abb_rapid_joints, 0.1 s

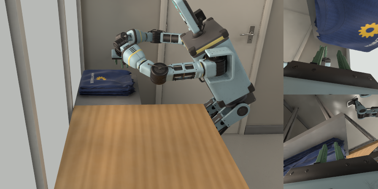R joints 114 40 -75 76 -70 84 -45, 597 -184 76, -10 50 -86, -98 12 18, 23. L joints 114 11 -59 66 93 -82 143, 627 -31 163, 2 -61 -79, 100 3 0, 42. Torso joints 321. Base. Camera 610 1840 874, -6 -89 -45, -100 5 3
T_ROB_R: MoveAbsJ [114.3,39.5,-75.5,76.3,-70.5,84.2,-44.5], vmax, fine, tool0;
T_ROB_R: g_MoveTo 23.5;
T_ROB_L: MoveAbsJ [114.5,11.3,-59.4,65.6,92.8,-82.1,142.8], vmax, fine, tool0;
T_ROB_L: g_MoveTo 42.2;
Set_torso [320.9];
Set_base [0.0,0.0,0.0];

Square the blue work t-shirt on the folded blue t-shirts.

T_ROB_R: MoveAbsJ [114.2,38.9,-74.5,72.3,-66.9,86.0,-41.0], vmax, fine, tool0;
